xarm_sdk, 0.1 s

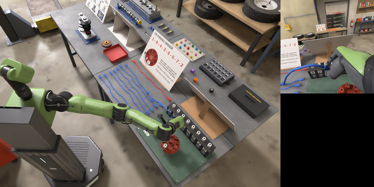R 29 -806 1061, 63 15 -76, 27 -96 3, 2, tips 8 35 123, 16 59 125, 7 45 63, -10 43 56. Base. Camera -558 -632 2113, 58 2 -81, 3 -100 0
arm.set_servo_cartesian([29.3, -806.0, 1060.5, 177.6, -40.1, 16.9])
arm.set_gripper_position(15)
arm.move_thumb(8.1, 35.4, 123.2)
arm.move_index(16.4, 59.0, 125.0)
arm.move_middle(6.7, 45.2, 62.7)
arm.move_ring(-10.0, 43.1, 55.7)
base.move(0.0, 0.0, 0.0)

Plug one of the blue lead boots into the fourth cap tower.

arm.set_servo_cartesian([-14.6, -809.9, 1027.0, 178.5, -49.3, 4.2])
arm.set_gripper_position(0)
arm.move_thumb(20.1, 57.4, 115.2)
arm.move_index(20.4, 37.0, 115.0)
arm.move_middle(6.7, 45.2, 61.7)
arm.move_ring(-10.0, 44.1, 54.7)
